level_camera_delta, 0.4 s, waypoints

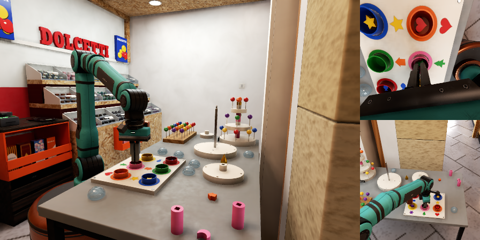R -170 271 781, 0 100 0, -100 0 9, 5. Camera 1101, 0 15 99, 100 -1 0

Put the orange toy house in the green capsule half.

R500498500500500500531
